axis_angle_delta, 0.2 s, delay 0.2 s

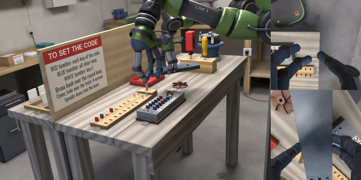R 361 -122 131, 0 0 -100, -52 85 0, 51, tips 0 -33 144, 12 35 146, -12 35 147. L 367 303 232, 0 0 -100, 44 90 0, 20, tips 0 11 145, 12 -38 147, -12 -15 147. Base. Camera 197 1098 490, 24 -91 -34, -97 -22 -10

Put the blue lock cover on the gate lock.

right position: -0.2 14.1 -1.5; rotation: 0.01 0.04 1.00 29.1; gripper: 3.6; thumb: 0.0 4.4 -2.1; index: 0.0 -3.9 -1.4; middle: 0.0 -3.8 -1.4
left position: 0.0 0.0 0.0; thumb: 0.0 0.1 0.0; index: 0.0 0.0 0.0; middle: 0.0 0.0 0.0
base: 0.0 0.0 0.0
